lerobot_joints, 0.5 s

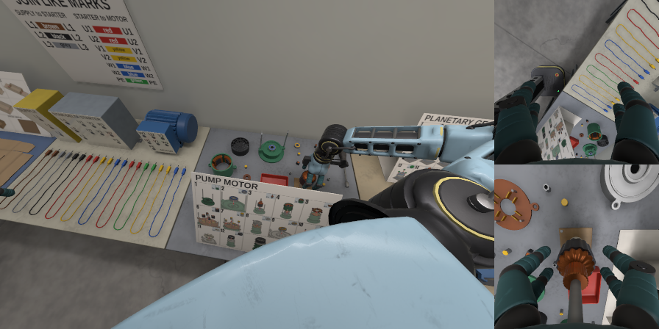R joints 89 97 -125 124 -111 61 68, 296 -392 95, 0 0 -100, -82 58 0, 73, tips 19 -44 131, 19 45 131, -19 45 131, -19 -45 131. L joints 136 82 -123 113 -80 100 29, 398 383 354, 0 0 -100, 100 0 0, 112, tips 19 66 131, 19 -66 131, -19 -66 131, -19 66 131. Torso joints 849. Base. Head -26 57. Camera 115 -30 686, 49 -23 -84, -43 -90 0
{"right_j1.pos": 89.5, "right_j2.pos": 96.8, "right_j3.pos": -124.8, "right_j4.pos": 123.9, "right_j5.pos": -111.3, "right_j6.pos": 61.2, "right_j7.pos": 67.9, "right_grip.pos": 65, "right_thumb_x.pos": 18.6, "right_thumb_y.pos": -44.3, "right_thumb_z.pos": 131.3, "right_index_x.pos": 18.6, "right_index_y.pos": 45.1, "right_index_z.pos": 131.4, "right_middle_x.pos": -18.6, "right_middle_y.pos": 45.1, "right_middle_z.pos": 131.3, "right_ring_x.pos": -18.6, "right_ring_y.pos": -44.9, "right_ring_z.pos": 131.1, "left_j1.pos": 135.7, "left_j2.pos": 82.4, "left_j3.pos": -122.8, "left_j4.pos": 112.6, "left_j5.pos": -80.0, "left_j6.pos": 99.6, "left_j7.pos": 29.4, "left_grip.pos": 100, "left_thumb_x.pos": 18.6, "left_thumb_y.pos": 66.1, "left_thumb_z.pos": 131.0, "left_index_x.pos": 18.6, "left_index_y.pos": -66.1, "left_index_z.pos": 131.0, "left_middle_x.pos": -18.6, "left_middle_y.pos": -66.1, "left_middle_z.pos": 131.0, "left_ring_x.pos": -18.6, "left_ring_y.pos": 66.1, "left_ring_z.pos": 131.0, "t1.pos": 849.2, "forward.pos": 0.0, "left.pos": 0.0, "turn_left.pos": 0.0, "pan.pos": -25.8, "tilt.pos": 57.3}

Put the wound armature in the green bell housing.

{"right_j1.pos": 89.5, "right_j2.pos": 96.7, "right_j3.pos": -124.8, "right_j4.pos": 123.6, "right_j5.pos": -111.2, "right_j6.pos": 61.1, "right_j7.pos": 67.8, "right_grip.pos": 51, "right_thumb_x.pos": 18.6, "right_thumb_y.pos": -34.7, "right_thumb_z.pos": 131.3, "right_index_x.pos": 18.6, "right_index_y.pos": 38.3, "right_index_z.pos": 131.4, "right_middle_x.pos": -18.6, "right_middle_y.pos": 36.3, "right_middle_z.pos": 131.3, "right_ring_x.pos": -18.6, "right_ring_y.pos": -35.3, "right_ring_z.pos": 131.1, "left_j1.pos": 135.7, "left_j2.pos": 82.4, "left_j3.pos": -122.8, "left_j4.pos": 112.6, "left_j5.pos": -80.0, "left_j6.pos": 99.6, "left_j7.pos": 29.4, "left_grip.pos": 100, "left_thumb_x.pos": 18.6, "left_thumb_y.pos": 66.1, "left_thumb_z.pos": 131.0, "left_index_x.pos": 18.6, "left_index_y.pos": -66.1, "left_index_z.pos": 131.0, "left_middle_x.pos": -18.6, "left_middle_y.pos": -66.1, "left_middle_z.pos": 131.0, "left_ring_x.pos": -18.6, "left_ring_y.pos": 66.1, "left_ring_z.pos": 131.0, "t1.pos": 849.2, "forward.pos": 0.0, "left.pos": 0.0, "turn_left.pos": 0.0, "pan.pos": -25.6, "tilt.pos": 57.3}
